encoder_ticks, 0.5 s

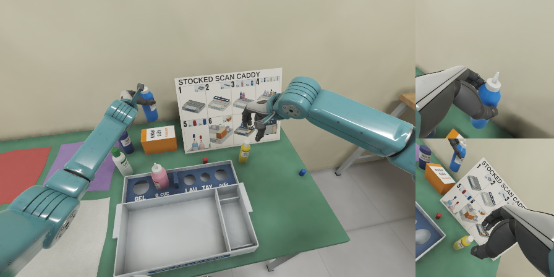R joints 65 38 -69 99 46 -66 40, 540 -143 203, 0 0 -100, 94 34 0, 54, tips 15 12 125, 22 82 125, 4 82 126. L joints 42 16 -27 67 -8 -42 110, 715 236 193, 70 -45 -55, -54 -84 0, 45, tips 14 -14 125, 21 -74 125, 4 -76 126. Torso joints 413. Base. Head 0 49. Camera 115 0 647, 66 0 -75, 0 -100 0
2782,2486,1267,3179,2569,1297,2498,54,15,12,125,22,82,125,4,82,126,2523,2227,1743,2809,1953,1567,3296,45,14,-14,125,21,-74,125,4,-76,126,413,0,0,2048,2048,2603

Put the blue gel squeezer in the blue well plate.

2783,2486,1267,3181,2569,1296,2498,55,15,13,125,22,82,125,4,81,126,2382,2357,1756,3113,2068,1483,3242,30,17,-31,122,21,-63,123,4,-69,124,413,0,0,2048,2046,2603
